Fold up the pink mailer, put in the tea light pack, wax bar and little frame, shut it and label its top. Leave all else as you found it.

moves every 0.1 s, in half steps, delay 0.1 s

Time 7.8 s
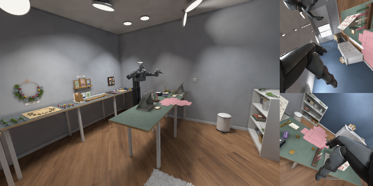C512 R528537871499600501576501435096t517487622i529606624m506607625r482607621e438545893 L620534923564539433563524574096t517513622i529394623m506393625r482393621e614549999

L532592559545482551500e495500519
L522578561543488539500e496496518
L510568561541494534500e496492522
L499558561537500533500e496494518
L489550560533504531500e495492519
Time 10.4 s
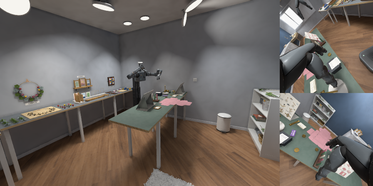C512 R533541875494600500586505450096t517487622i529606623m506607625r482607621e440544892 L610570967500600500558500581096t517513622i529394623m506393625r482393621e610548999

R549540546502440511500e523478489
R550544550502434511500e523474489 Le499498502
R546548553504432508500e522472491 Le499500502
R542548554505434504500e519472494 Le499500502
R536548552506436500500e517470495
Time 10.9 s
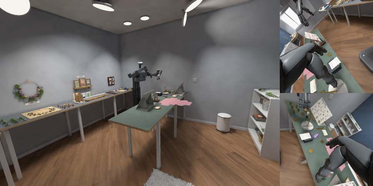C512 R545553888484599496599516506096t517487622i529606623m506607625r482607621e446537889 L611570967500600500558500581096t517513622i529394623m506393625r482393621e610548999

R532546546508438496500e514470497
R526542539507446492500e513468499
R522538534508452490500e511470500
R517534530508460490500e508472501
R513528522506468489500e504478501
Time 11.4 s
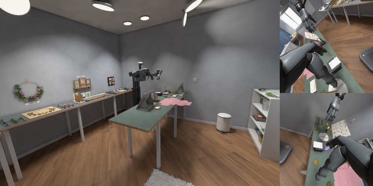C512 R553565899491600496583510556096t517487622i529606623m506607625r482607621e451529888 L611570967500600500558500581096t517513622i529394623m506393625r482393621e610548999

R510520514506476489500e504482501
R507516511505482491500e504484501
R504512506503488492500e504488501
R503506503e499492502
hold
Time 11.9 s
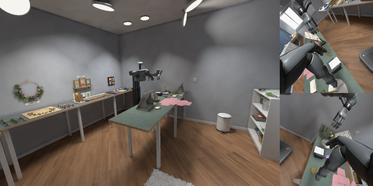C512 R555570902500600499572501570096t517487622i529606623m506607625r482607621e452525889 L611570967500600500558500581096t517513622i529394623m506393625r482393621e610548999

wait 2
B500500498
B500500492
B500500482
B500500472
R496500499 L497500497 B500500463
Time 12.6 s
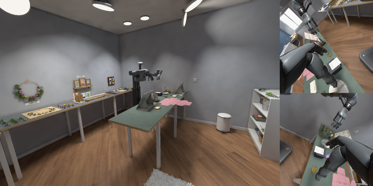C512 R553570902500600499573501568096t517487622i529606623m506607625r482607621e449524890 L610570965500600500560500580096t517513622i529394623m506393625r482393621e612548999

B500500455
R496500499 B500500448
L498498499 B500500441
B500500436
B500500430
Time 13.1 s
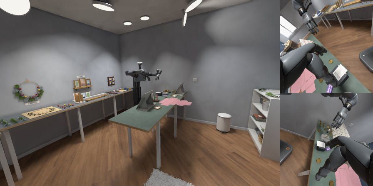C512 R532570892500600500584501554096t517487622i529606623m506607625r482607621e428524899 L599570945500600500573500568096t517513622i529394623m506393625r482393621e619548999

R498500499 L498500499 B500500425
B500500421
R496500499501500498500 B500500419
B500500418
R499498502 B500500418
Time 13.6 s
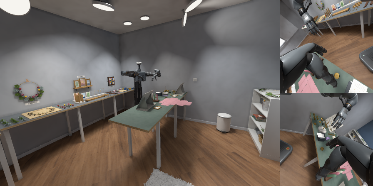C512 R497570886500600500596500529096t517487622i529606623m506607625r482607621e399524922 L576570917500600500589500545096t517513622i529394623m506393625r482393621e623548999

B500500419
B500500420
B500500423
B500500427
B500500432
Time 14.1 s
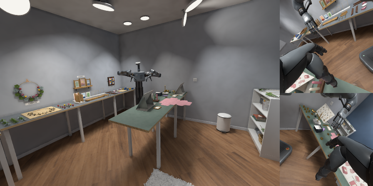C512 R458570890500600500600500499096t517487622i529606623m506607625r482607621e375524954 L543570896500600500599500517096t517513622i529394623m506393625r482393621e615548968

B500500437
B500500444
B500500451
R503500499 L502500501 B500500459
B500500468
